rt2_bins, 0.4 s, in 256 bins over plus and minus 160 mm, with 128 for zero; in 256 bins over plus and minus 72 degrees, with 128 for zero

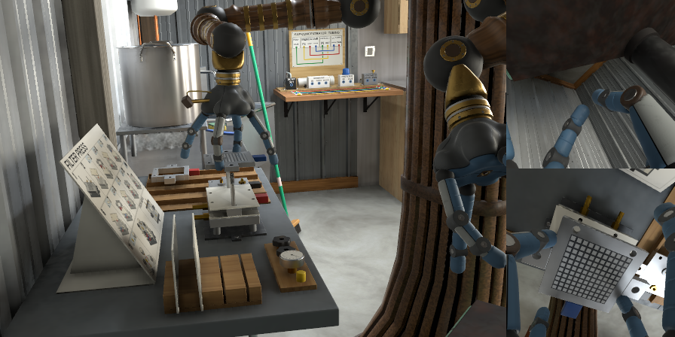R 615 -79 179, 4 -3 -100, -66 -75 -1, 123, tips 0 -72 179, 116 0 177, 0 71 179, -115 0 177. L 581 696 197, 21 57 -79, -94 35 0, 13, tips 0 17 179, 146 0 157, 0 -16 179, -146 0 158. Base. Camera 1141 1104 484, -43 -86 -25, -89 46 -4

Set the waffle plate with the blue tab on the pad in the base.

0 127 129 123 128 129 127 114 128 128 128 128 128 128 128 128 128 128 128 128 128 128 129 128 128 128 237 128 128 128 128 128 128 128 128 128 128 128 128 128 128 128
